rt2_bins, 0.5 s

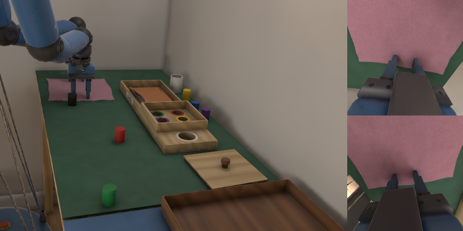R 394 155 6, 0 0 -100, 96 -27 0, 43. L 449 347 6, 0 0 -100, -96 28 0, 43. Base. Camera -139 -1181 563, 54 74 -39, 83 -55 11

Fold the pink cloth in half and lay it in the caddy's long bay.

0 128 127 128 128 128 128 152 128 128 127 128 128 128 152 128 128 128
